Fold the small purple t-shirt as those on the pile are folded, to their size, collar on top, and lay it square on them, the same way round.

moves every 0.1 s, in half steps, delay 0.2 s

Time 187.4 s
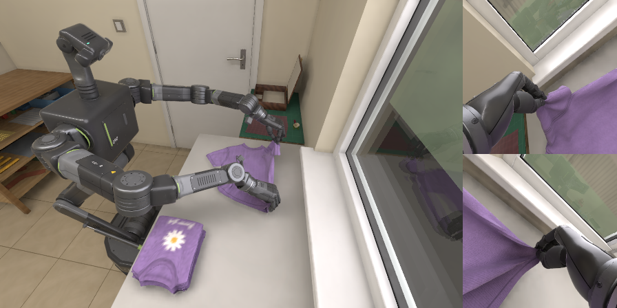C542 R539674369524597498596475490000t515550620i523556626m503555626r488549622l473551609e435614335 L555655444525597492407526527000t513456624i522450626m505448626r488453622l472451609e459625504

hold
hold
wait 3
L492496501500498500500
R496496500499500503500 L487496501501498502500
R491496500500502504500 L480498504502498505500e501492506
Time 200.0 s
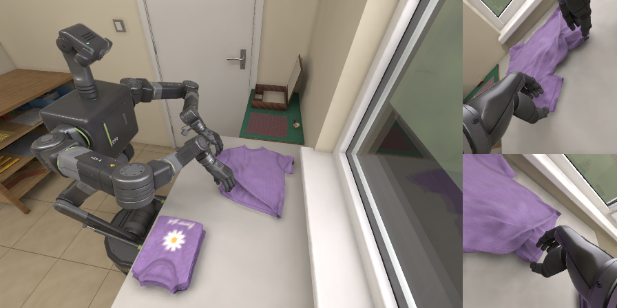C542 R493679397500600499594500466036t516521625i521572626m504572625r488573622l473575609e436609337 L477680450500600500404500528032t515477624i521429625m504430626r488429621l473427609e440635535

R505514496 L499512498
R499506498500500500500 L497506499
R497502499 L497502499
R497502499 L497504499
R497504499 L499504498
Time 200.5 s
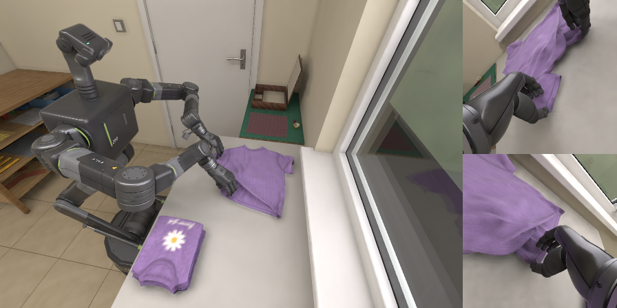C542 R494683396500600500594500466036t516521625i521572626m504572625r488573622l473575609e436611337 L477684449500600500404500528032t515477624i521429625m504430626r488429621l473427609e440636535

R497504499 L499502498
R499504498 L497502499
R499502498 L498504501
R497502499 L498504501
R497504499 L497502499
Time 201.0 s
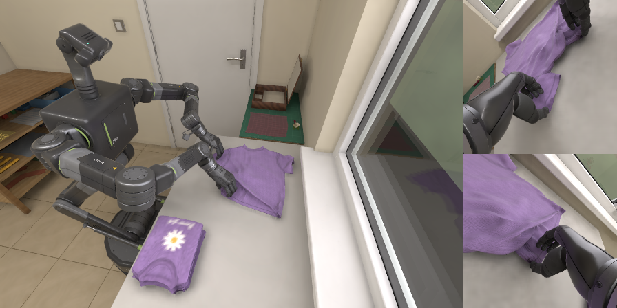C542 R494685396500600500594500466036t516521625i521572626m504572625r488573622l473575609e436612337 L477685449500600500404500528032t515477624i521429625m504430626r488429621l473427609e439637535

L497504499
R499504498
Lm500499500
L497502499501500502500
hold
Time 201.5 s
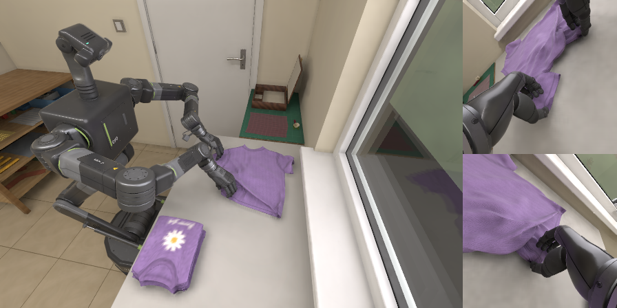C542 R494686396500600500594500466035t516521625i521572625m504572625r488573622l473575609e436613337 L477686449501600500404501528032t515477624i521430625m504430625r488429621l473427609e439637535

Ri500501500 Lt500500501
Rt499503500i500497500m500498501r500497500l500497500 Lt500498500i500502500m500502500r500502500l500503500
Rt499505500i500495500m500496500r500495500l500494500 Lt500496500i500504500m500504500r500505500l500505500
Rt500506500m500495500 Lt500495500l500505500
Rt500505500i500495500m500495500r500495500l500495500 Li500504500m500504500r500505500l500505500
Rt500505500i500495500m500496500r500495500l500495500 Lt500496500i500504500m500504500r500505500l500505500
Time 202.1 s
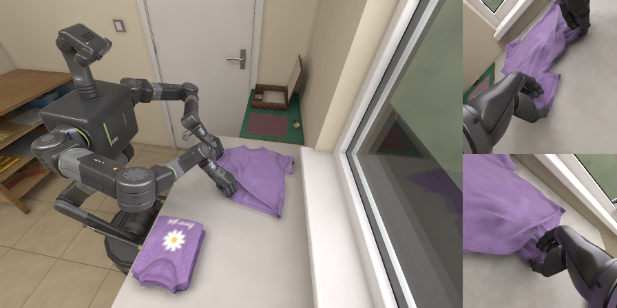C542 R495686396500600500594500466029t515525625i521568625m504569625r488569622l473571609e437613337 L477686449500600500404500528028t515475624i521432625m504432625r488432621l472430609e439637535

Rt500505500i500495500m500496500r500495500l500495500 Lt500496500m500504500r500505500l500505500
Rt500505500i500495500m500496500r500495500l500496500 Lt500496500i500504500m500504500r500505500l500505500
Rt500505500i500495500m500496500r500495500l500496500 Lt500496500i500504500m500504500r500505500l500505500
R496504500t500505500i500495500m500496500r500495500l500496500 L498504501t500495500i500504500m500504500r500505500l500505500
Rt500505500i500495500m500496501r500495500l500496500 Lt500495500i500504500m500504500r500505500l500506500
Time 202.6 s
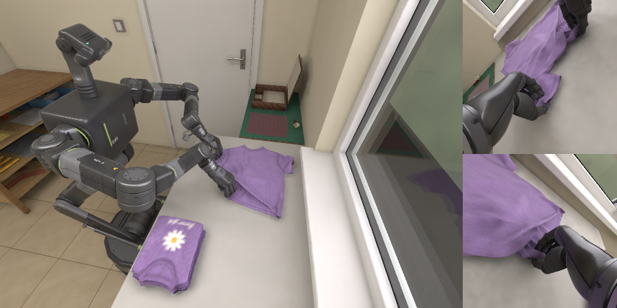C542 R495686396500600500594500466016t515531625i521562625m504563625r488563622l473564609e437613337 L477686449500600500404500528018t515470624i521436625m504437625r488439621l472437609e439637535

Rt500506500i500495500m500496501r500495500l500496500 L498502501t500495500i500504500m500504500r500505500l500506500
Rt500506500i500494500m500495500r500495500l500496500 Lt500495500i500504500m500504500r500505500l500506500
R496504500t500507500i500494500m500494500r500495500l500496500 Lt500495500i500504500m500504500r500505500l500506500
Rt500509499i500493499m500494500r500495500l500496500 Lt500495500i500504500m500504500r500505500l501505500
R496504500t500505498i500498499m500494499r500495500l500496500 L497504499t500494500i500505500m500504500r500505500
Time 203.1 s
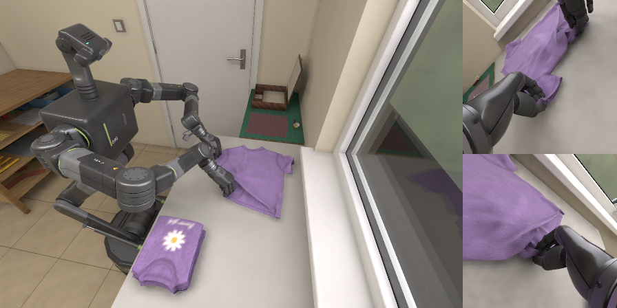C542 R495685396500600500594500466004t515536626i521555626m504556626r488554622l472558609e437613337 L477686449500600500404500528004t515463625i521443625m504444625r488447622l472447609e439637535

R496504500t500507498i500496499m500498499r500495500l500495500 Lt500493499i500505500m500505500
Rt501524491i499486495m501494497l500494500 Lt501494500i500506500m500505500
Rt504540480i498478490m501490494 L497504499t501498499i500507499m500506500
R496502500t506551469i497472485m501486492 Lt501495498i500505499m500502499
L496502500t502475491i499514494m501508496
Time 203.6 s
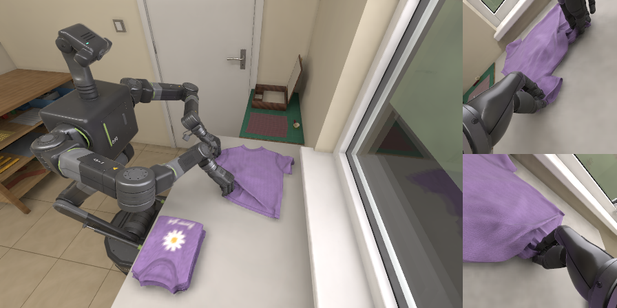C542 R495685396500600500594500466002t516536626i522553626m504554626r488548622l472550609e437613337 L477685449500600500404500528000t514461626i521446626m504448626r488453622l473451609e440637535

Rt507550470 Lt505457481i498521490m501512494
R497504497m504487493 L496502500t507447470i496528485m502515492
hold
L498504501
hold
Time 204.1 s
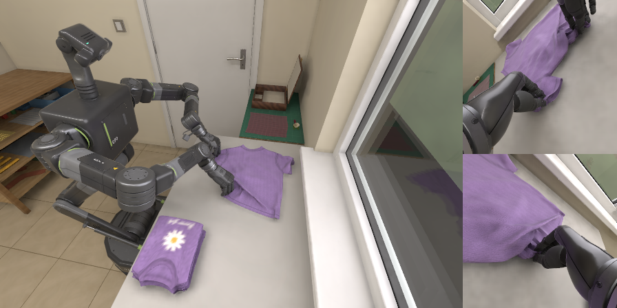C542 R495685396500600500594500466001t515537626i521553626m502553626r488549623l472548609e437613337 L477685449500600500404500528000t515458626i522446627m502450626r488453622l473451609e440637535

hold
hold
L499502498
hold
R497502499
L497504499
R497504499
L497502499
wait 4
R495498498 L498498501
R493494494500498500500 L497494503
R491486491500496500500 L497486503500498500500
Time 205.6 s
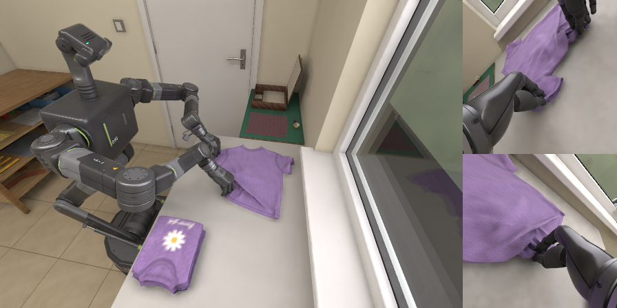C542 R495685396500600500594500466001t516538626i521553626m507554626r488548622l472548609e436612337 L477685449500600500404500528000t515456625i523446627m502451625r488453622l473451609e439637535

R489478490500494500500 L495478504t507453471
R485476487500492500500 L495476504
R482478484500492500500 L496476506
R481482482500490500500 L496480506
R480486480500490500500 L495484509
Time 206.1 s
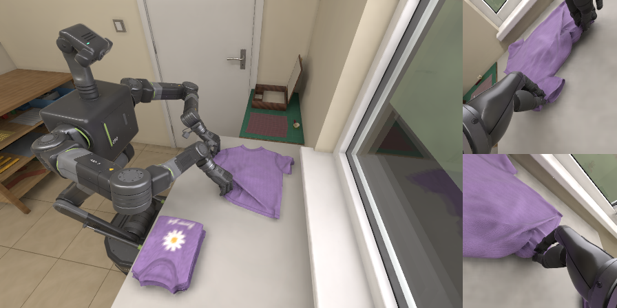C542 R492681394500600500596500471001t516538626i521553626m507554626r488547622l472548609e434609332 L477681451500600500404500527000t515456625i523446627m502451625r488453622l473451609e439635536

R478488475500488500500 L495486509501502502500
R476488476503488501500 L494488507
R473490475501488502500 L494488507501502502500
R473492475500486500500 L492488508501502502500
R472494477500486500500 L493490510501502502500
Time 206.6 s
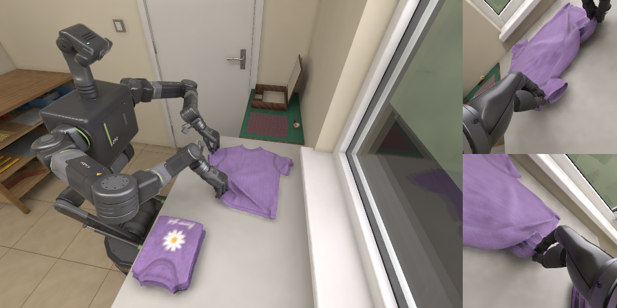C542 R487678388500600500598500480001t517538626i521553626m507554626r488547622l472548609e428607323 L476678453499600500404499528000t515456625i523446627m502451625r488453622l473451609e438633538

R471494480500488500500 L491490509501502502500
R473494483500488500500 L491492509501502502500
R472496486500490500500 L489494509502502504500
R471498489501490502500 L486494508502502504500
R469500490501490502500 L484494509502502504500
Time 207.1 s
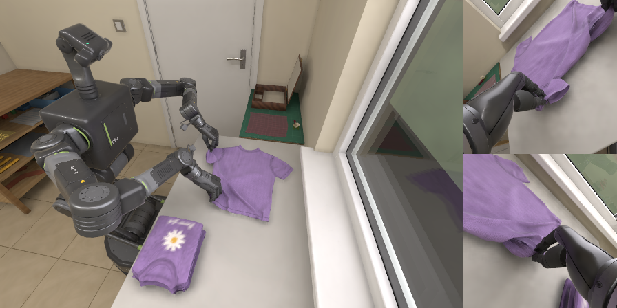C542 R480677383500600500600500491001t517538626i521554626m507554626r488547622l472548609e422606316 L474676455497600501405497530000t515456625i523446627m502451625r488453622l473451609e436631540

R468500492501492502500 L481494511502504505500
R466502493501494502500 L476496510503504507500
R465502496499494503500 L474496511503502507500
R466502497500494504500 L474496509503502507500
R467502499500494504500 L473494508501502508500
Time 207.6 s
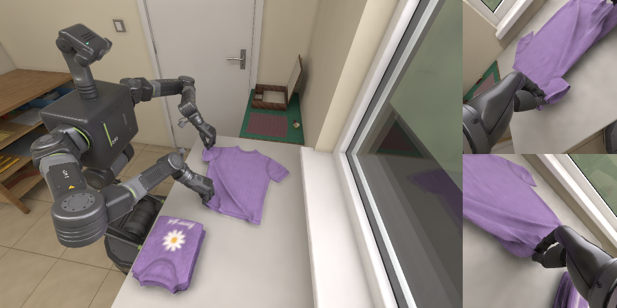C542 R473677380499600500600501499001t517538626i521554626m507554626r488547622l472548609e416606311 L469675458492600503406492532000t515456625i523446627m502451625r488453622l473451609e435629543

R468502501500494504500 L473496508501502508500
R467502504499494503500e494494496 L472496506503502507500
R467502506499494503500 L471498504504502509500e501490502
R467502506500496504500 L471496504504502509500
R467500506500496504500 L471496504504502509500
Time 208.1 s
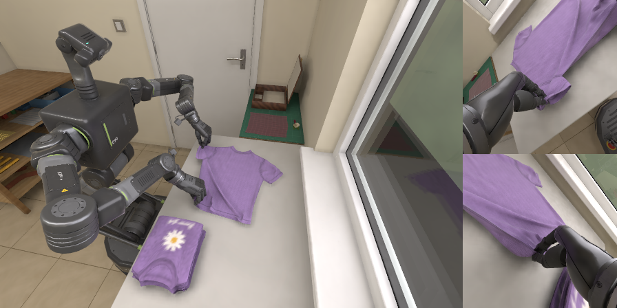C542 R463678381495600499600505505001t518538626i521554626m507554626r488547622l472548609e413605308 L461674460485599506407484534000t515456625i523446627m502451625r488453622l473451609e433628544

R467502506500496504500 L467498506504502509500
R467500506500496504500 L467498506504504509500
R469500505501498506500 L469498505504502509500
R473500503 L473498503503502507500
R481500502 L479498503502502505500
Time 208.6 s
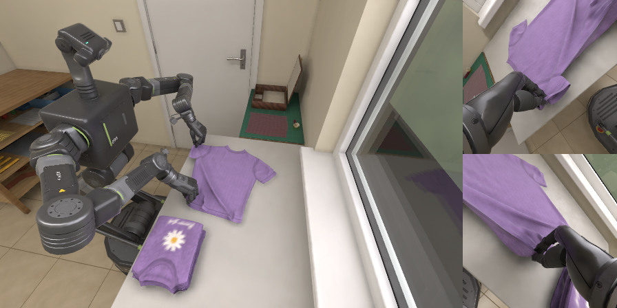C542 R455679382492600499599509509001t518538626i521554626m507554626r488547622l472548609e412605307 L453674462477597509410475535000t515455625i523446627m502451625r488453622l473451609e433627545

R486500502499498503500 L486498502502502505500
L492498501
hold
R498498501
hold
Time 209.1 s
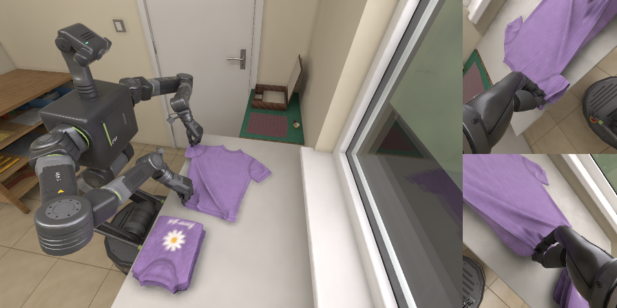C542 R451679383489599499599511509001t518538626i521554626m507554626r488547622l472548609e411606307 L449674463472595511411470536000t515455625i523446627m502451625r488453622l473451609e433627545

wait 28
R494498501
R489498500501502502500
R484498503500502504500
R479498503499502507500
R474498505500502509500
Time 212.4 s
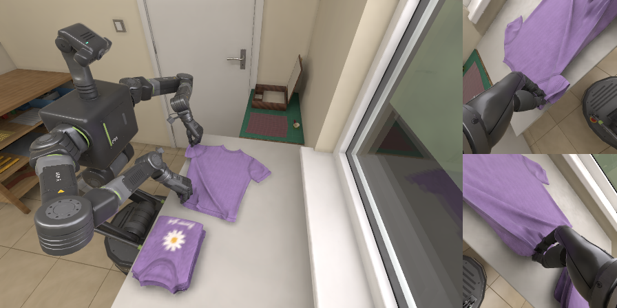C542 R449679383488599499599512508001t517538626i521554626m507554626r488547622l472548609e411606307 L449674462472595511411470535000t515455625i523446627m502451625r488453622l473451609e433627545

R471498504500502509500
R469498505500502511500
R471498504500502511500
R473498503500502509500
R476498504499502507500
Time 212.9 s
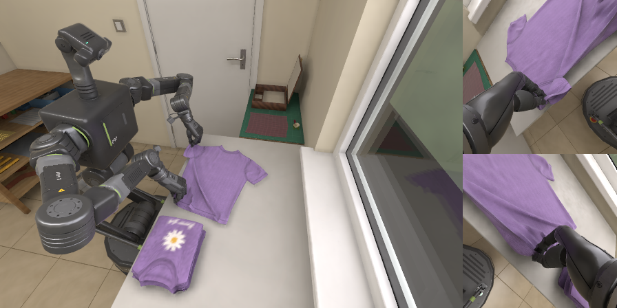C542 R442679384479598499598521506001t517538626i521554626m507554626r488547622l472548609e412605308 L449674463472595511411470535000t515455625i523446627m502451625r488453622l473451609e433627545

R482498504501500506500
R486500502500500504500
hold
hold
hold
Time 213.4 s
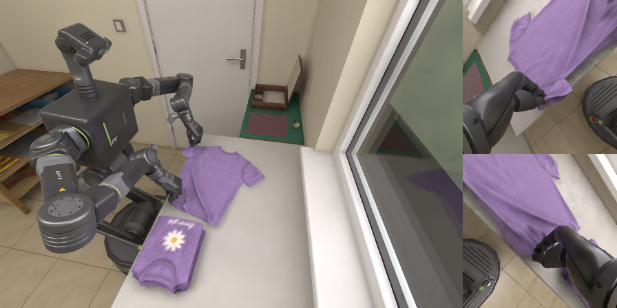C542 R437679385475597499597525505001t517538626i521553626m507554626r488547622l472548609e413605308 L449674463472595511411470535000t515455625i523446627m502451625r488453622l473451609e433627545

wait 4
R500490500
R503482501
R508474503
R511468506
R515460509e506470508
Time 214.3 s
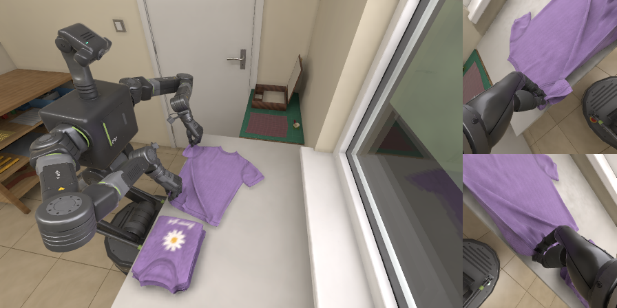C542 R438676385475597499597525505001t517538626i521553626m507554626r488547622l472548609e413603308 L449674463472595511411470535000t515455625i523446627m502451625r488453622l473451609e433627545

R517456510499500498500e507466512
R520456511
R521458513501500497500
R522462516501500497500
R526462519501500497500
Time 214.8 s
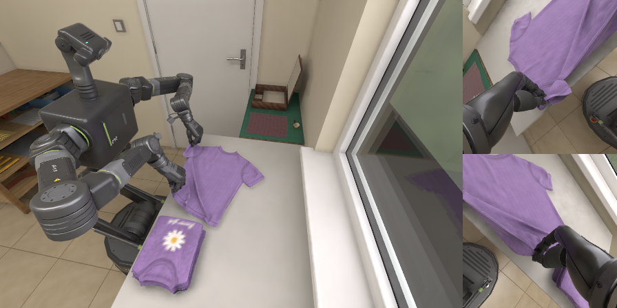C542 R444666388476597499597524505001t517538626i521553626m507554626r488547622l472548609e414596311 L449674463472595511411470535000t515455625i523446627m502451625r488453622l473451609e433626545

R527462521501500497500
R527462521500500496500
R528464518
R528464518501500497500
R528464518
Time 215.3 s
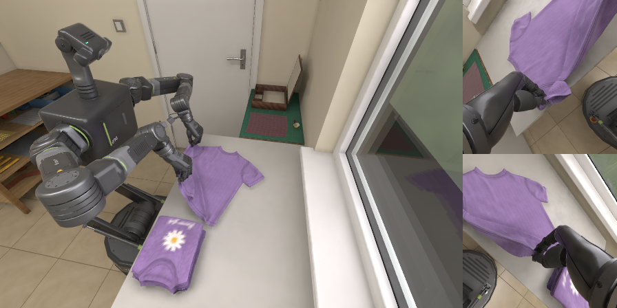C542 R451656393479598499598521505001t517538626i521554626m507554626r488547622l472548609e418591316 L449674463472595511411470535000t515455625i523446627m502451625r488453622l473451609e433626545

R529466520500500496500
R529468520
R529468520
R527470517501500497500
R524474514e509484520
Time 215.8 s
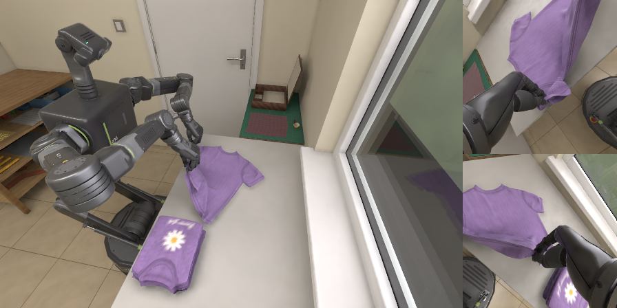C542 R460647399481598499598519505001t517538626i521554626m507554626r488547622l472548609e422587322 L449674463472595511411470535000t515455625i523446627m502451625r488453622l473451609e433626545

R518480512
R512486508499500498500
hold
hold
hold
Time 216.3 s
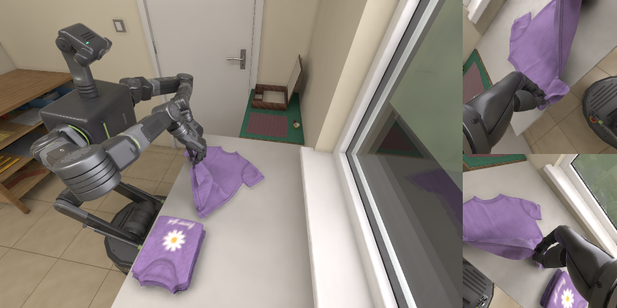C542 R464643402482598499598518505001t517538626i521554626m507554626r488547622l472548609e424584325 L449674463472595511411470536000t515455625i523446627m502451625r488453622l473451609e433627545

hold
hold
hold
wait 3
R494502496
R488506492
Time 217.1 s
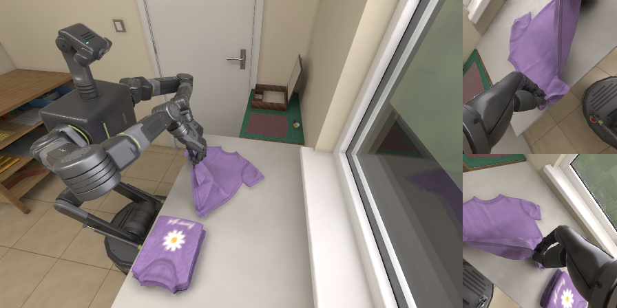C542 R464643402482598499598518505001t517538626i521554626m507554626r488547622l472548609e424584325 L449674463472595511411470535000t515455625i523446627m502451625r488453622l473451609e433627545

R481512487
R477516482501500502500
R473522479
R471526478501500502500
R469528479499500503500
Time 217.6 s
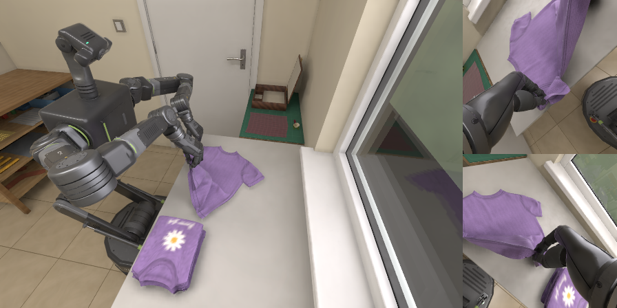C542 R460647398482598499598518505001t517538626i521554626m507554626r488547622l472548609e422586321 L449674463472595511411470536000t515455625i523446627m502451625r488453622l473451609e433627545

R471528480499500503500
R471528480
R471530480502500504500
R471530480
R473530479499500503500
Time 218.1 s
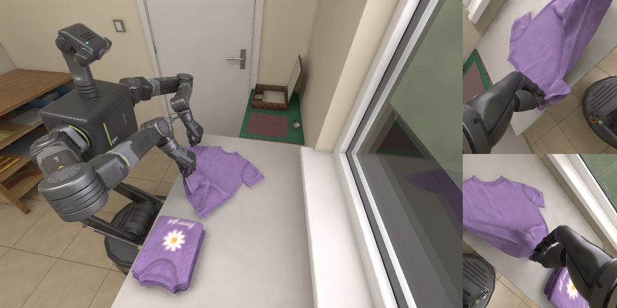C542 R453656393479598499598521505001t517538626i521553626m507554626r488547622l472548609e418591316 L449674463472595511411470536000t515455625i523446627m502451625r488453622l473451609e433627545

R473532479499500503500
R474532481499500503500
R475534483499500503500e489516485
R476534484500500504500e490516487
R476534486e490520487
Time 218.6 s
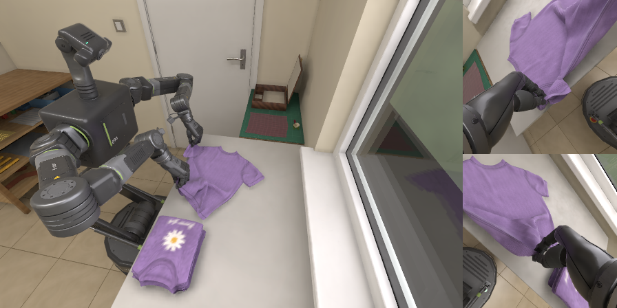C542 R446665388477597499597523505001t517538626i521553626m507554626r488547622l472548609e414596311 L449674463472595511411470536000t515455625i523446627m502451625r488453622l473451609e433627545

R477534488e491518489
R477538488501500502500
R478538490
R482536493
R484530494498500501500
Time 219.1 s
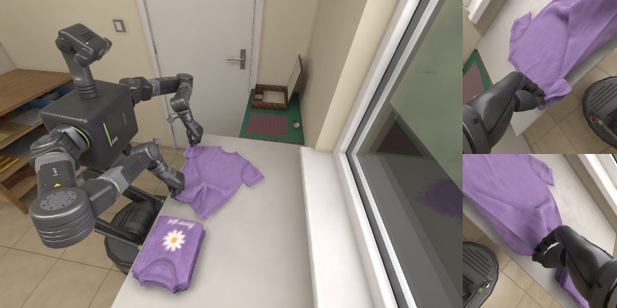C542 R441674385475597499597525505001t517538626i521553626m507554626r488547622l472548609e412600309 L449674463472595511411470535000t515455625i523446627m502451625r488453622l473451609e433627545

R488524497
R490516498
hold
R497500499
hold
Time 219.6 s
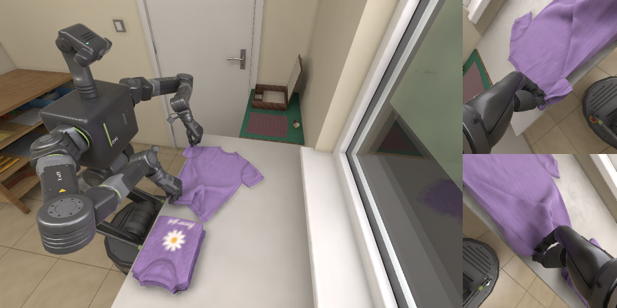C542 R438681384475597498597525505001t517538626i521553626m507554626r488547622l472548609e412606308 L449674463472595511411470536000t515455625i523446627m502451625r488453622l473451609e433627545

hold
Rt505548471i497473486l500501500
Rt502533483i499484493m498494496r499507501l499507501
Rt499504496i500505499m497508499r499516501l498518502
Rt498483499i499516500m498515499r499524500l500523500
Rt498479499i498519499m498516499r500520500
Rt499479500i498517498m499513500r501511499
Rt500492500i499507499m499505500l501505500
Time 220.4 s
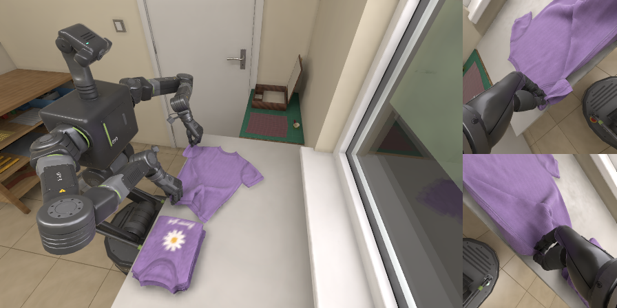C542 R438681384475597498597526505016t515533624i522563626m505565625r487566623l471568610e412606308 L449674463472595511411470536000t515455625i523446627m502451625r488453622l473451609e433627545

Rt500499500i499501500
Rt500502501i500498501
hold
Rt500501500
hold
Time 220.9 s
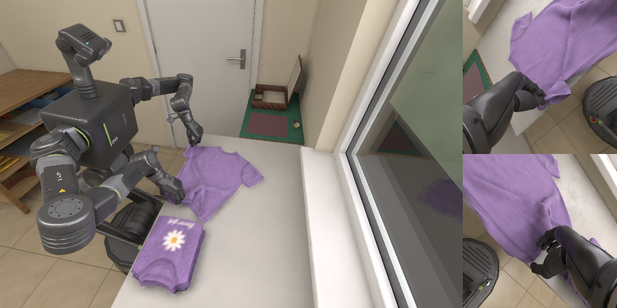C542 R438681384475597498597526505037t515521624i521572626m504573625r488573622l472576610e412606308 L449674463472595511411470535000t515455625i523446627m502451625r488453622l473451609e433627545

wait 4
R498496501
R498488501
R499476498502500499500
R501466497501500497500
R502460499500500496500
R505464498499500494500
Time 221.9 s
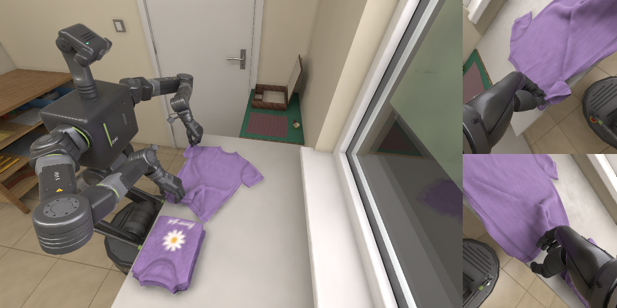C542 R438677383475597499597525505037t515521624i521572626m504573625r488573622l472576610e411603307 L449674463472595511411470536000t515455625i523446627m502451625r488453622l473451609e433627545

R511470495501502493500
R523474492501506493500
R532478488499508494500e496484500
R546482484499512492500e501488502
R555486480500514491500e502494504
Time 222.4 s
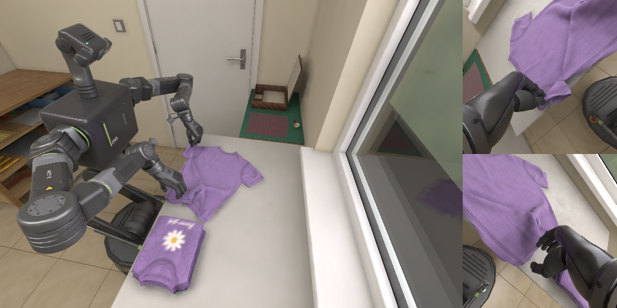C542 R443669382481598500598519501037t515521624i521572626m504573625r488573622l472576610e409599306 L449674462472595511411470535000t515455625i523446627m502451625r488453622l473451609e433626545

R555492480500516491500e503500503
R553490481499516492500
R541496484499512494500
R528500490500508496500
R513498494
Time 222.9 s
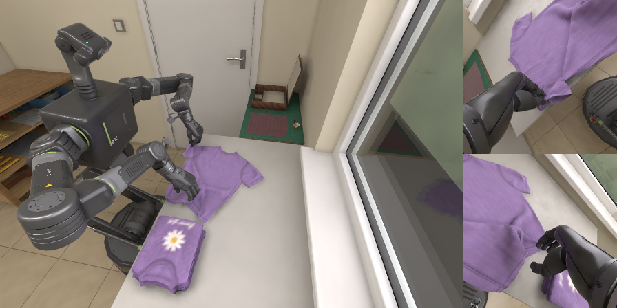C542 R457667377488599502599512488037t515521624i521572626m504573625r488573622l472576610e410599307 L449674463472595511411470535000t515455625i523446627m502451625r488453622l473451609e433626545

R504498498499502498500
R497498499
hold
R500498500t500503500i500496499m500497500r500496500l500498500
R505500498499502498500t500508500i500490499m500492500r500491500l500493500 L499498498
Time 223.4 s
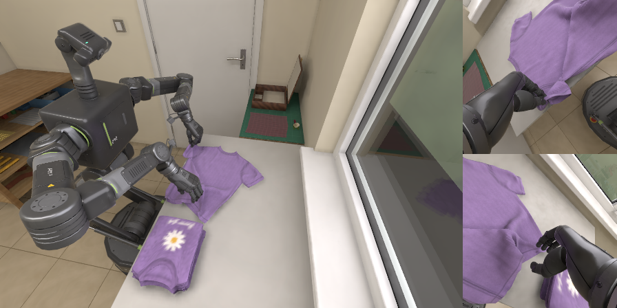C542 R459667377489599502598511486037t515521624i521572626m504573625r488573622l472576610e410599307 L449674463472595511411470536000t515455625i523446627m502451625r488453622l473451609e433626545

R513502494499506498500t500511500i500489500m500489500r500489500l500489500 L501498497
R523506492499510498500t500505499i500498500m500499500r500496500l500494500 L503498497499500498500
R531508491498514496500t502519494i500491497m500496498r500496500l500494500 L505496498
R534514487498516495500t500502500i500498500m500497500 L507498497499500498500
R536520486499516494500m500497501 L508498494
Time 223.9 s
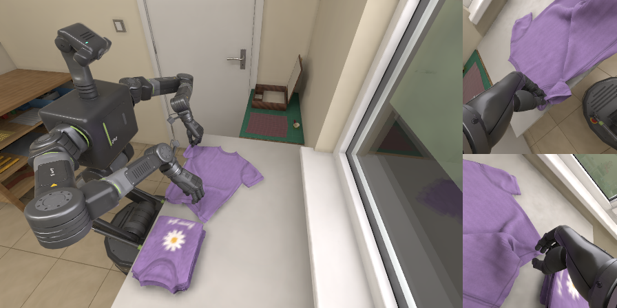C542 R463668375491600502598510481019t515530624i521563625m504565625r488563622l472566610e411599308 L450674462473596511411471536000t515455625i523446627m502451625r488453622l473451609e433627544

R534522487499516492500t499494503m500498501 L507498495499500498500
R528524490497514493500t501510497i500494498m500497499 L507496495
R525528491498512495500t503528489i499485495m501493497 L507498497498500496500
R521530493498512495500t500505499i500497500m500499500 L507498497
R516530493498512495500t499489503i500506502 L507498495
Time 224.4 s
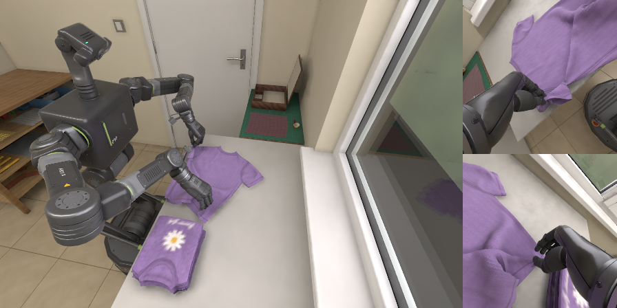C542 R473675372496600501594504466000t516544621i521555623m504559624r488561622l472563610e417604312 L453674461475596510411473536000t515455625i523446627m502451625r488453622l473451609e434627543

R511530495498508496500t499487504 L507496495499500498500
R507524497498506496500e510508507
R502516499t500497501 L501498497499500498500
hold
hold
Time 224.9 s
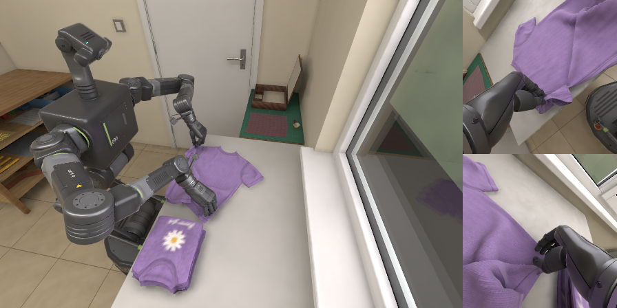C542 R477683371500600499591500460012t515534624i521561625m504560625r488561622l472563610e420608314 L455674460476597510410474536000t515455625i523446627m502451625r488453622l473451609e435627543

R499498498
L498498501
hold
R498504501502500499500
R500510500
R499512498
R500510500
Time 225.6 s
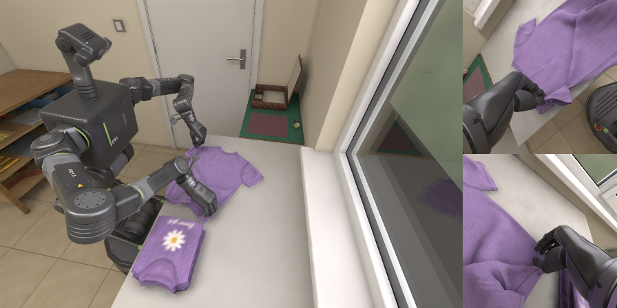C542 R477684371500600500592500460012t515533624i521561625m504560625r488561622l472563610e420609314 L455674460476597509410474536000t515455625i523446627m502451625r488453622l473451609e435627543

R498508501
hold
R497504499
hold
R497502499i501500500
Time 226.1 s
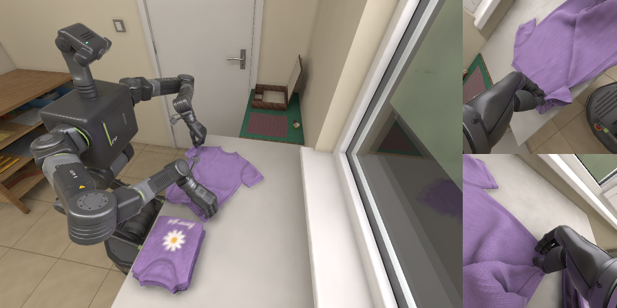C542 R477686371500600500591500460012t515533624i521560625m504560625r488561622l472563610e420610315 L455674460476597509410474536000t515455625i523446627m502451625r488453622l473451609e435627543

Rm500501501
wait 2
Ri500501501
R502502495500498500500
R507502490500496500500
R513502485500492500500
R520502480500488500500
R523502479500486500500
R526502480500486500500t500500501i499502500
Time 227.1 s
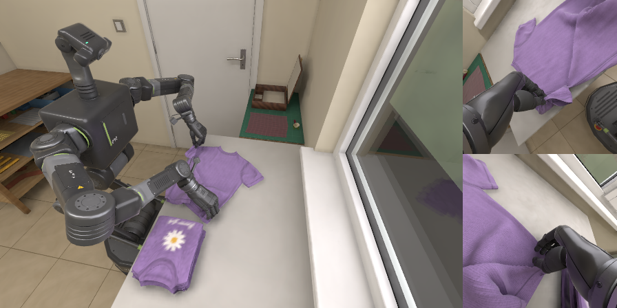C542 R480686369500600500593500464012t515533624i521560626m504560625r488561622l472563610e419609313 L455674460476597509410474536000t515455625i523446627m502451625r488453622l473451609e435627543

R529502481500486500500
R530502484498488501500m501501500
R532502488498488501500t501500500i500502500
R533502494500490500500
R533502496500490500500t501501499
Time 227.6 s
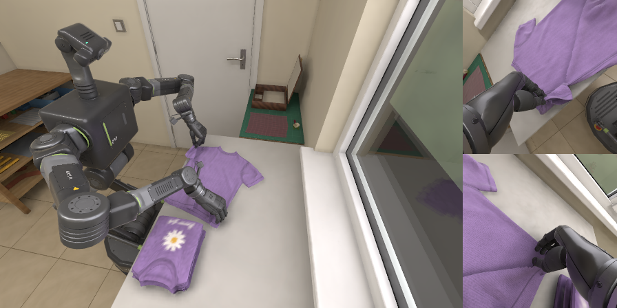C542 R488685365500600500597500475013t515532625i520561625m504561625r488561622l472563610e418609313 L455674460476597509410474536000t515455625i523446627m502451625r488453622l473451609e435627543

R533502501500490500500m499500500
R532502503500492500500
R534500507500492500500i501500501
R530500509499494498500t500501500
R526502510501494497500
